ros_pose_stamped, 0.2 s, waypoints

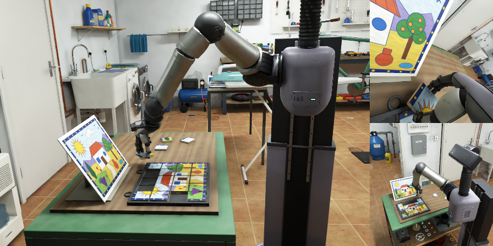R 271 -528 868, 5 6 -100, -61 -79 -8, 46, tips 13 9 105, 20 68 106, 6 68 105, -8 36 46. Base. Camera 1198 -40 1266, -91 -32 -27, -33 94 -4
pose: {position: {x: 0.2715, y: -0.5280, z: 0.8676}, orientation: {x: -0.945, y: 0.324, z: -0.016, w: 0.035}}
gripper: {position: 0.0456}
thumb: {thumb_x: 0.0128, thumb_y: 0.0094, thumb_z: 0.1045}
index: {index_x: 0.0200, index_y: 0.0675, index_z: 0.1055}
middle: {middle_x: 0.0057, middle_y: 0.0677, middle_z: 0.1051}
ring: {ring_x: -0.0082, ring_y: 0.0360, ring_z: 0.0465}
base: {forward: 0.0000, left: 0.0000, turn_left: 0.000}

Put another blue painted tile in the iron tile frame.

pose: {position: {x: 0.3436, y: -0.4872, z: 0.8667}, orientation: {x: -0.883, y: 0.466, z: -0.028, w: 0.049}}
gripper: {position: 0.0307}
thumb: {thumb_x: 0.0137, thumb_y: 0.0216, thumb_z: 0.1035}
index: {index_x: 0.0189, index_y: 0.0609, index_z: 0.1044}
middle: {middle_x: 0.0055, middle_y: 0.0620, middle_z: 0.1041}
ring: {ring_x: -0.0082, ring_y: 0.0360, ring_z: 0.0464}
base: {forward: -0.0001, left: -0.0001, turn_left: 0.000}
